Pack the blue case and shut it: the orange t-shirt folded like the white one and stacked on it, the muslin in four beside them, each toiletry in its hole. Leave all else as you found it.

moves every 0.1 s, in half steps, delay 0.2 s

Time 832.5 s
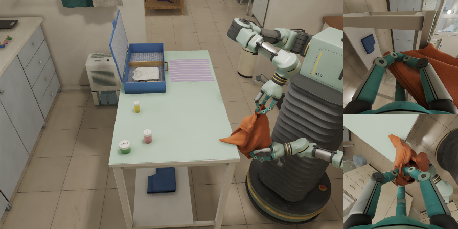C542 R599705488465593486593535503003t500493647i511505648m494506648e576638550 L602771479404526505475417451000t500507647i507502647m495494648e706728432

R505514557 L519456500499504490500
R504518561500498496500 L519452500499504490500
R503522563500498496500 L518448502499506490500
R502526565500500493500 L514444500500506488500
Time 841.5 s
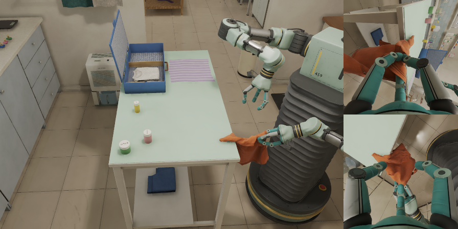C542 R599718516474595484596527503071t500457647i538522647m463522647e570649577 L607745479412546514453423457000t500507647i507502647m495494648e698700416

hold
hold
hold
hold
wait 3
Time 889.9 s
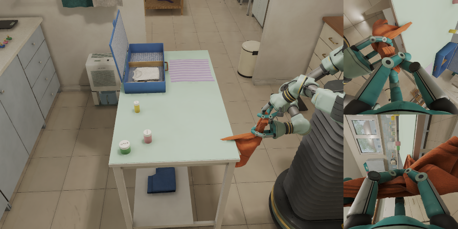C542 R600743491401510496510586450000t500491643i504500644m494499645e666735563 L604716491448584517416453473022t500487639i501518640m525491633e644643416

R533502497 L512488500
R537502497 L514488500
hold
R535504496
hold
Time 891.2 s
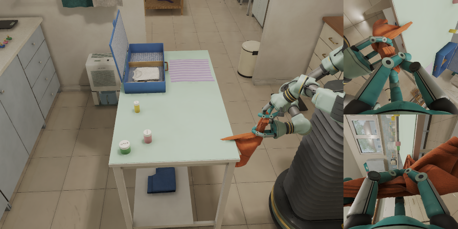C542 R600743491401510496510586450000t500491643i504500644m493499645e667735563 L604716491448583517416453473023t500487639i501518640m525492633e644642416

R536504494 L514488500
hold
hold
hold
hold
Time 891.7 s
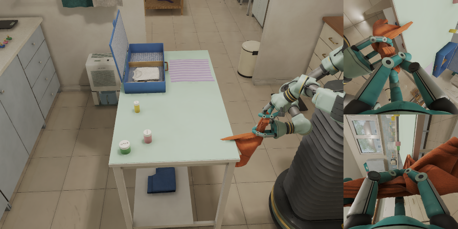C542 R601743491401510496510586450000t500491643i504500644m493499645e667736563 L605716491448583517416453473023t500487639i501518640m525492633e644642416

hold
R534504495
hold
R535504496
R538504496 L512486500
R540504497
Lm506526482
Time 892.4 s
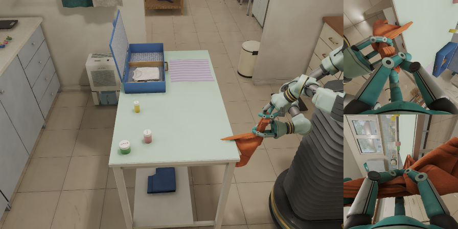C542 R601743491401510496510586450000t500491643i504500644m493499645e667736563 L605716491448583517416453473023t500487639i501519640m525492633e644642416

hold
R536504494
hold
hold
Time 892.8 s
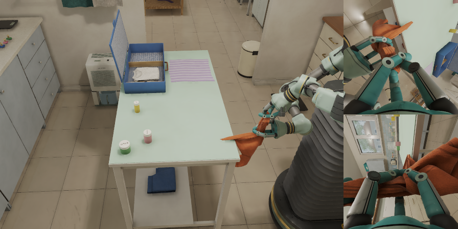C542 R601743491401510497510586450000t500491643i504500644m493499646e667736563 L605716491448584517416453473023t500487639i501519640m525492633e644642416

hold
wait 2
R539504494 L513488501i467500473
R541504495 L516488501
hold
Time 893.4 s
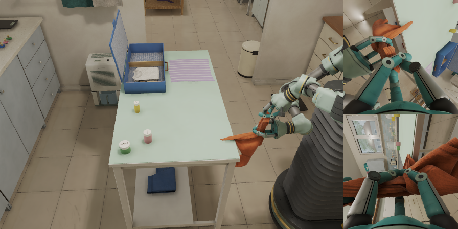C542 R601743491401510497510586450000t500491643i504500644m493499646e667736563 L605716491448583517416453473023t500487639i500519639m525492633e644642416

Ri469484469
hold
hold
hold
hold
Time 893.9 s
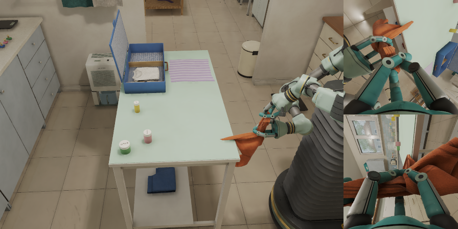C542 R602743491401510497510586450000t500491643i503500644m493498646e668736563 L606716491448583517416453473024t500486639i501519639m526492633e644642416

hold
B496500500
B486500500
B478500500
Rm536485466 L520480498497500501500 B479500500
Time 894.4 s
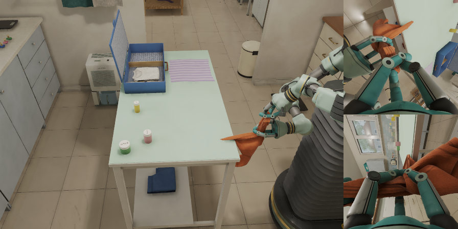C542 R602743491401510497510586450000t500491643i503500644m493498646e668736563 L606716491448584517416453473023t500487639i500519639m526492633e644642416

L519482500
hold
Ri469482469m539488465
hold
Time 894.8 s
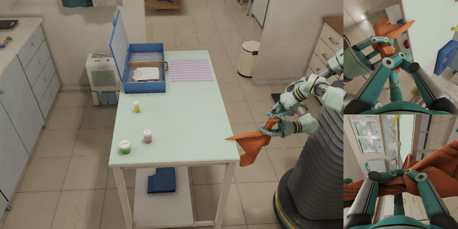C542 R611741492400509497509586450000t500492642i503501644m490495646e675736563 L615716492447583517416452473024t500486638i500519639m526492633e652642416

hold
hold
hold
hold
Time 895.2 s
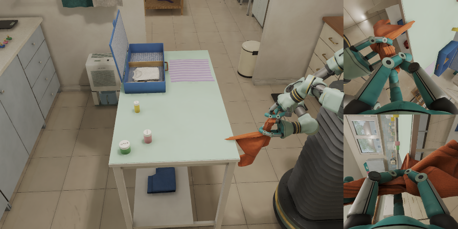C542 R609743491401510497510586450000t500492642i503501644m490494646e675736563 L613717492448584517416453473024t500486638i500519639m526492633e651642416

hold
hold
hold
R507494500500500500500 L509494501500500500500
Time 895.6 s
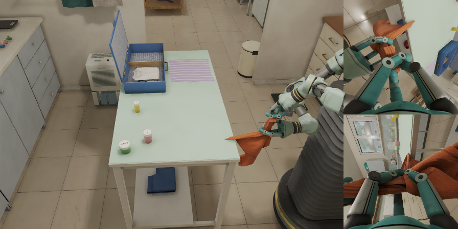C542 R609743491401510497510586450000t500492642i503501644m490494646e675736563 L613717492448584517416453473024t500486638i500519639m526492633e651642416

hold
Lt500489489
hold
hold
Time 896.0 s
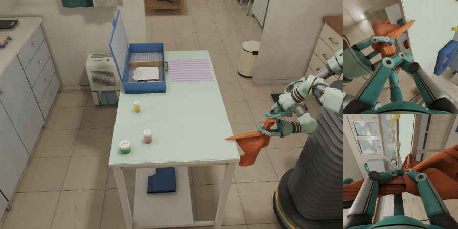C542 R608742492401510498510586450000t500492642i503501644m490495646e675736563 L613717492447583517416453473025t500486638i500519639m526492633e651643416

hold
hold
hold
hold
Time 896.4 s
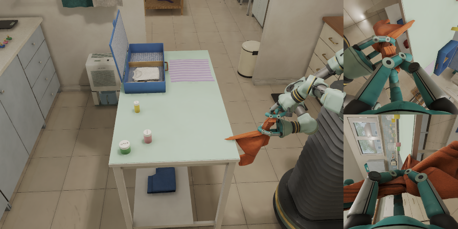C542 R608742492401510498509586450000t500492642i503501644m490495646e674736562 L613717492447583517416453473024t500486638i500519639m526492633e651643416

hold
Lt500488488
hold
Lm505526483
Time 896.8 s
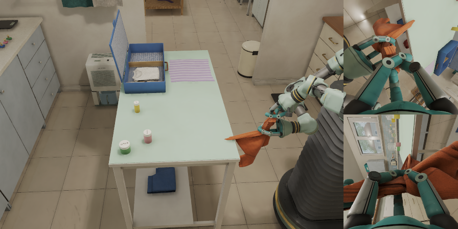C542 R608742492401510498510586450000t500492642i503501644m490495646e674736563 L613717492447583517416453473024t500486638i500519639m526492633e651643416

Lt500489489
hold
hold
hold
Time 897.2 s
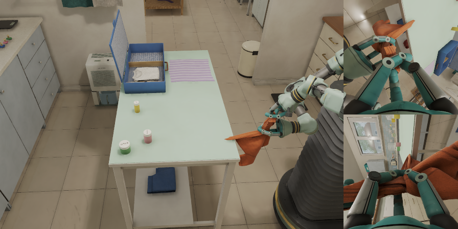C542 R608742492401510498509586450000t500492642i503501644m490495646e674736563 L613717492447583517416453473025t500486638i500519639m526492632e651643416

hold
hold
hold
hold
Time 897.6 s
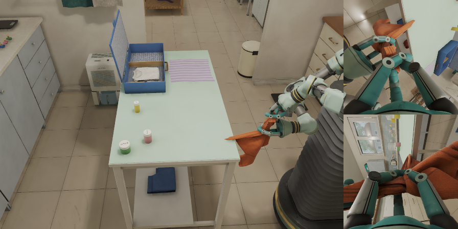C542 R608742492401510498510586450000t500492642i503501644m490495646e674736563 L613717492447583517416453473025t500486638i500519639m526492632e651643416

R536508499 L511494497
R547512501 L511496497
R548514499
L511494497
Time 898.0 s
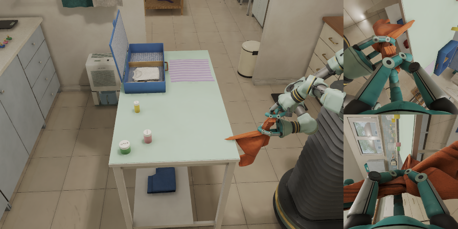C542 R608742492400510498509586450000t500492642i503501644m490495646e675736563 L613717492447583517416453473025t500486638i500520639m526492632e651643416

hold
R535502496500496500500
hold
hold
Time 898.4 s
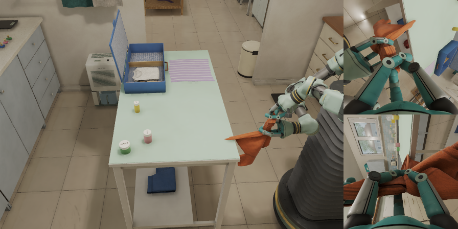C542 R609743492400510498509586450000t500492642i503501644m490495646e676737563 L613718492448583517416453473025t500486638i500519639m526492632e651644416

Rt500521486
hold
Ri469482468
L512486500
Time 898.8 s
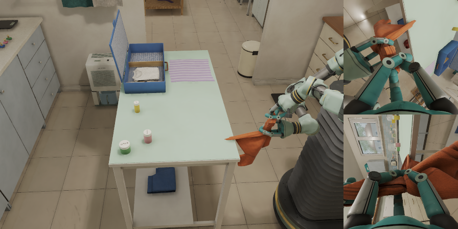C542 R610743492400509499509586450000t500493642i503502644m490495646e676737563 L613718492448583517416453473025t500486638i500519638m526492632e651644416

R537504497m540488464 L512480503
R538504496 L514478504
hold
R538504496 L513482501
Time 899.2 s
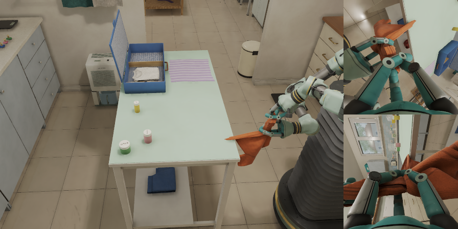C542 R610743492400509499509586450000t500493642i503502644m490495646e676737563 L614718492448583517416453473025t500485638i500520638m526492632e651643416

hold
hold
hold
hold
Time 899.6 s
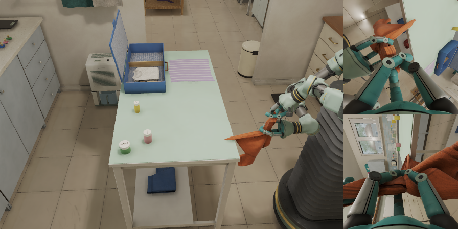C542 R610743492400509499508586450000t500493642i503502644m490495646e676737563 L614717492448583517416453473025t500486638i500519638m526492632e651643417

hold
B497500500
B488500500
R538504496 B479500500
B478500500
Ri469481468
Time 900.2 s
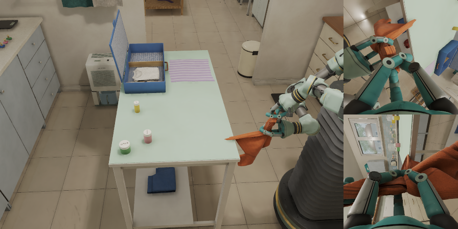C542 R611743492400509499509586450000t500493642i503502644m490495646e678737563 L615718492448584517416453473025t500485638i500520638m526492632e653643417

hold
Rt500521485i470480468m544490462 L503486499498500499500
L503484499
hold
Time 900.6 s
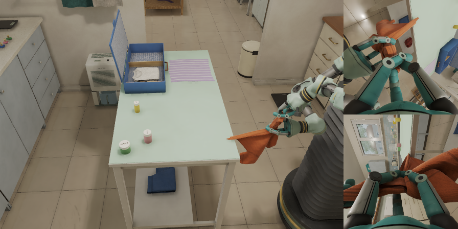C542 R617742493400509499508586450001t500494642i501503644m486492647e683737563 L622717493447583517416452473025t500485638i500520638m527493632e659643417

hold
hold
hold
hold
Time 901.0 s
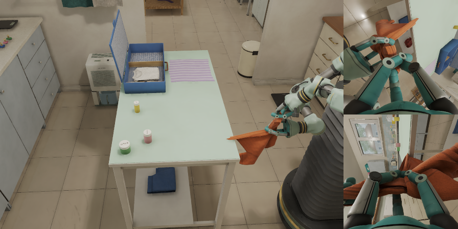C542 R617742493400509499509586450001t500494642i500504644m486492647e684737563 L621718493447583517416453472025t500486638i499519638m527493632e658643417

hold
hold
R509492501500500500500 L510494499500500500500
hold
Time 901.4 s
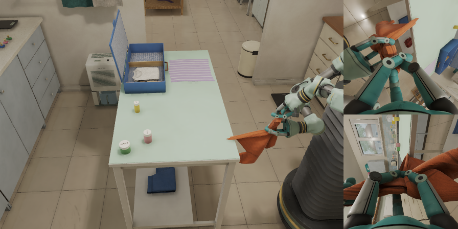C542 R616742493400509499509586450001t500494642i500504644m486492647e684737563 L621718493447583517416453472025t500485638i499520638m527493632e658643417

L510492499500500500500
hold
hold
hold
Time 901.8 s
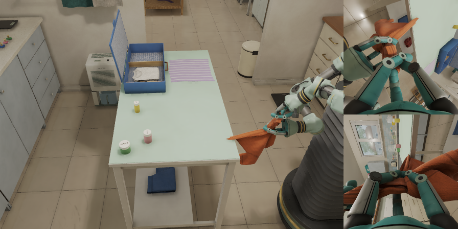C542 R615741493400510501508586450001t500494642i500504644m486492647e683736562 L621719493447583518417452472025t500485638i499520638m527493632e658644416

hold
hold
Li469499475
hold
